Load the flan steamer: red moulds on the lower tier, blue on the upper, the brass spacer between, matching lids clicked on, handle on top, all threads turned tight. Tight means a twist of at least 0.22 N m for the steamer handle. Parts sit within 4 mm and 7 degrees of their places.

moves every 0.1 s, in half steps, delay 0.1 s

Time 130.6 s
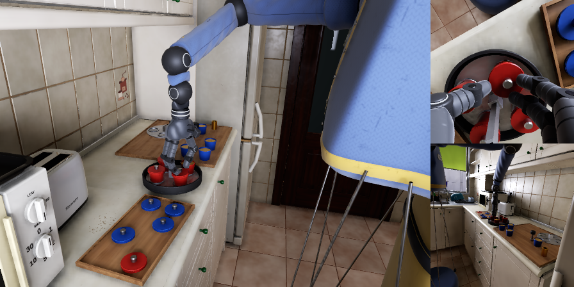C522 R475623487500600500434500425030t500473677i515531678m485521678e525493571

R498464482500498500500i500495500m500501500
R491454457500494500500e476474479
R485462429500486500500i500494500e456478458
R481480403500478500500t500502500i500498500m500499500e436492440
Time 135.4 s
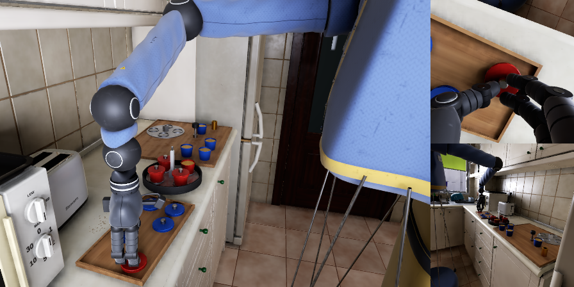C522 R456634390501600500506500400002t500485675i515515678m485505674e479504485

Rt500510496
Rm500499500
R502496499
R503484501
R505470507
R513464538500498500500t500508497m500501501e505472543
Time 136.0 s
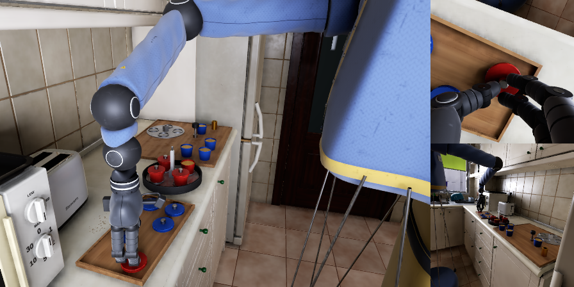C522 R456633390500600500506500400002t500486675i515515678m485504674e479502486

R523468570500496500500t500504499i500492498m500504502e511468573
R528474596500494500500t500503499i500493498e521470595
R531478606500492500500e526472603
R532480608500492500500t500505498i500492497
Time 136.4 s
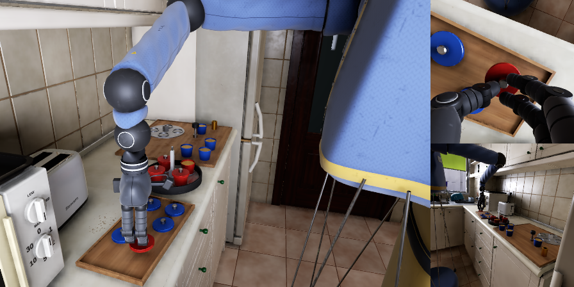C522 R461626408500600500510500401004t500485676i515515678m485508676e482495504

R535482604500492500500t500506498
R532478603502494499500i500491497m500499500
R532480603501494497500t500507498
R530480604501492497500t500508497i500490496m500498499e545472592
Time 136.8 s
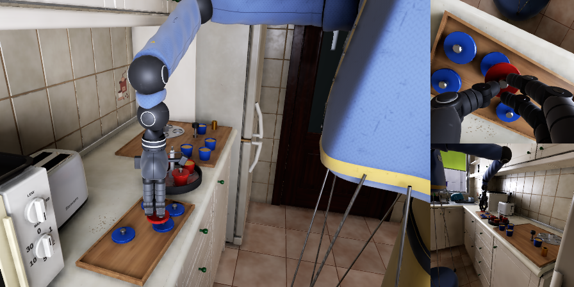C522 R467623428499600500514500401004t500485676i515515678m485508676e490491526

R531480606502492499500t500509496i500489496m500498499e550464595
R532480603502492499500t500510496i500488496m500497499e553468591
R532478603502494499500i500488495e560474593
R532482603501494497500i500487495e567480593
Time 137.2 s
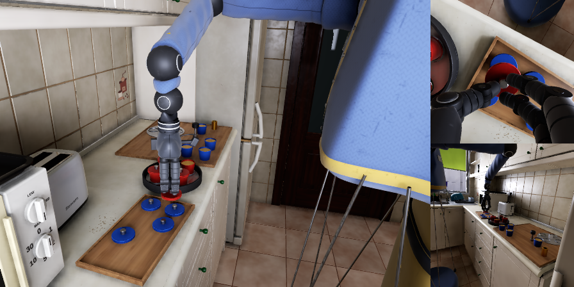C522 R473619450500600500520500402002t500486676i515515678m485505675e502484545

R533482605501494497500t500510496i500486495m500498500e573480593
R528476605500492500500t500511495i500485494m500498499e574472584
R530478604502492499500e579476585
R528480603502492499500t500510496e581478580
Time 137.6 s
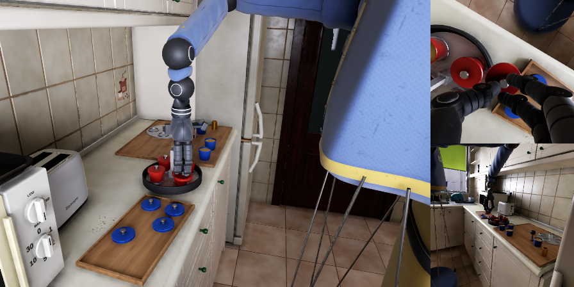C522 R479615473500600500525500403000t500486676i515515678m485503674e518479564

R523482602502492499500e580480571
R502482595502492499500e569482556
R486490579e553490543
R479506548502496499500e524504519
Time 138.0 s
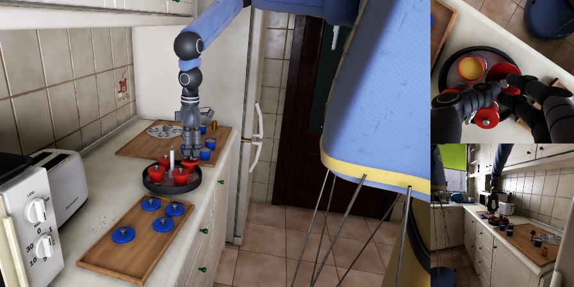C522 R482612495500600500531500405000t500486676i515515678m485503674e532475576

R485518522e507512508
R494516502t500509497i500486495m500501501
hold
R501498496500500500500
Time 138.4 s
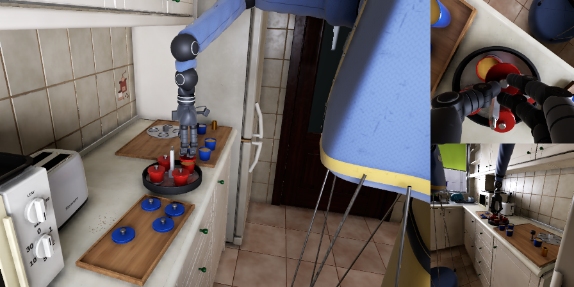C522 R479615499500600500532500405000t500486676i515515678m485503674e532477576

Rt500507497i500488496m500501501
Rt500505498i500490497m500503501
Rt500503498i500491497m500504501
Rt500502499i500492497m500505501
